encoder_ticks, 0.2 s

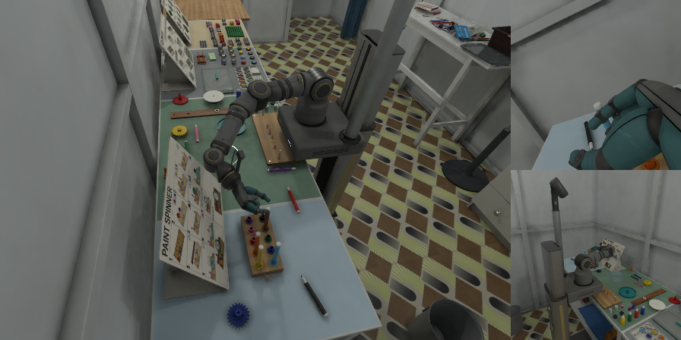R joints -6 86 70 54 5 62 -21, 367 462 186, -89 30 -35, 32 95 1, 17, tips 13 19 105, 13 59 105, 6 37 62. Torso joints 575. Base. Camera 524 905 858, -17 -65 -74, -98 20 5
1974,3024,2841,2666,2102,2752,1814,17,13,19,105,13,59,105,6,37,62,575,0,0,2048

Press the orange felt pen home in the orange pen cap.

1970,2937,2817,2721,2085,2613,1880,17,13,19,105,13,59,105,6,37,62,575,0,0,2048
